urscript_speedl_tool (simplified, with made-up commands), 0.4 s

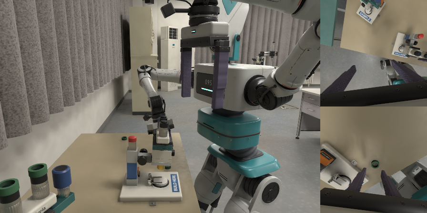R 31 479 980, 21 95 -23, 75 0 66, 53. L 97 106 533, 0 100 0, -38 0 92, 128. Base. Camera 1284, 0 24 97, 100 0 0

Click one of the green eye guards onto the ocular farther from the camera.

right: speedl(in_tool([0.009, 0.007, 0.028, 0.00, 0.00, 0.00]), a=5)
right: rq_move(149)
left: speedl(in_tool([0.000, 0.000, 0.000, 0.00, 0.00, 0.00]), a=5)
left: rq_move(0)
set_base([0.000, 0.000, 0.000])
